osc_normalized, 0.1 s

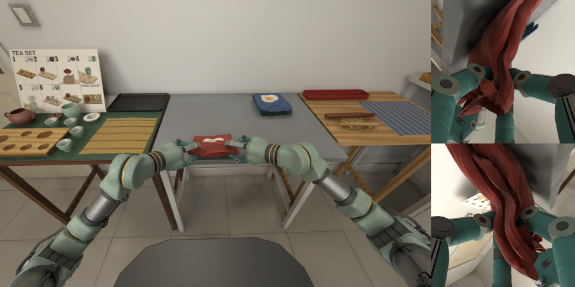R 568 -62 65, 58 75 -31, -81 56 -16, 4, tips 0 -11 143, 10 5 143, -8 3 142. L 557 57 69, 71 -61 -35, 69 70 19, 4, tips 0 9 144, 10 -6 145, -9 -2 144. Base. Camera 109 -3 488, 75 -2 -67, -3 -100 0

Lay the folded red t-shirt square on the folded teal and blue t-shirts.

[0.001, -0.005, 0.067, 0.000, 0.000, 0.000, 0.77, 0.000, 0.000, 0.000, 0.000, 0.000, 0.000, 0.000, 0.000, 0.000, 0.001, 0.003, 0.060, 0.000, 0.000, 0.000, 0.67, 0.000, 0.000, 0.000, 0.000, 0.000, 0.000, 0.000, 0.000, 0.000, 0.000, 0.000, 0.000]
